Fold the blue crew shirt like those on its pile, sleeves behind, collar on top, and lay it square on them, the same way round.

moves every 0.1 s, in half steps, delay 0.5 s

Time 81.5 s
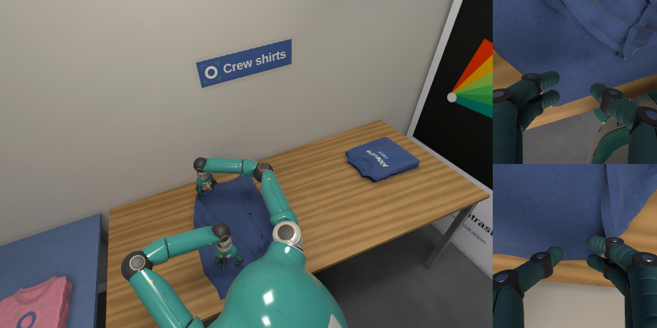C542 R417768498491598520414503448025t500479645i512520647m488521647e496717472 L453771389500600497600500496033t500526645i512476647m488476647e394691351

R473508499 L476508491502482502500
R482506502502502502500 L485506495502488502500
R490504502 L493504495500494500500
L498502498
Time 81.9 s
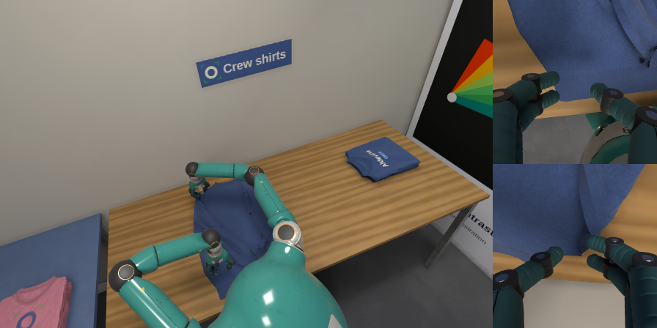C542 R407771499490596524413503452025t500479645i512520647m488521647e486719469 L444772385500600498598500520033t500526645i512476647m488476647e388690343

R500500500
hold
hold
R500506500e502496500 L500506500
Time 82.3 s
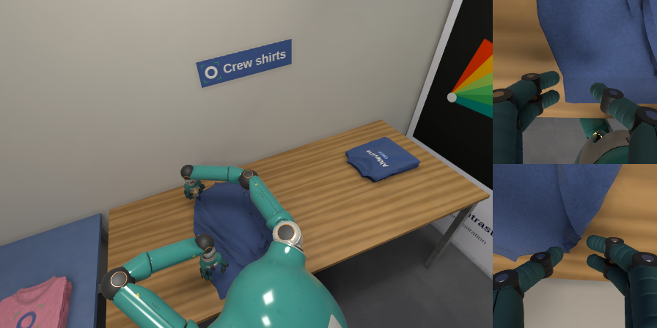C542 R401773499489596527411503454025t500479645i512520647m488521647e480721466 L439774383500600500594500533033t500526645i512476647m488476647e385690338

R498512500 L500512502
R496520501498500502500 L502520502500504500500
R496528501496500503500 L503526504
R496532503497502505500 L503532504500504500500e503512516
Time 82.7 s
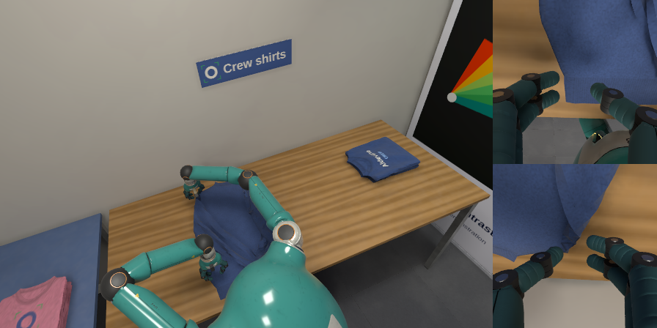C542 R400773499489596527411503454025t500479645i512520647m488521647e479721466 L439774383500600500594500534033t500526645i512476647m488476647e385691338

R496536501497502505500 L503534505500506500500e503510516
R496536501497500505500 L503532504500506500500
R496530501497500505500 L503530504500504500500
R498522500496502503500 L502522502502504500500
